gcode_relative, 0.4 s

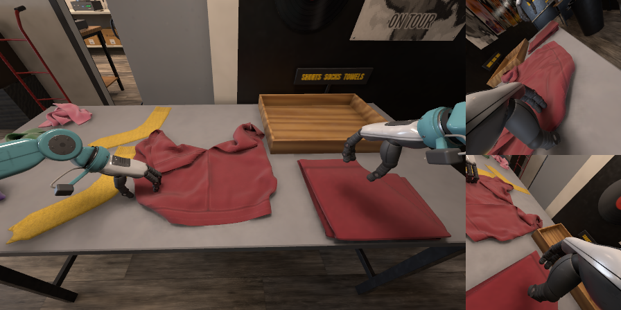R 473 -288 980, 0 0 -100, 94 33 0, 46, tips 15 16 125, 21 77 126, 4 77 125. L 509 265 836, 0 1 -100, -38 93 0, 53, tips 15 -13 124, 21 -81 125, 4 -81 125. Base. Head 0 43. Camera 189 0 1277, 73 0 -68, 0 -100 0

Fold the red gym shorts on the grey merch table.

T1 G91 G1 X0.0 Y0.0 Z0.0 A0.0 B0.0 C0.0 S46.0
T2 G91 G1 X0.2 Y-0.3 Z1.9 A0.0 B0.0 C0.0 S54.3
T2 M100 (index) 0.1 -1.2 0.9
T2 M100 (middle) 0.0 -1.1 -0.2
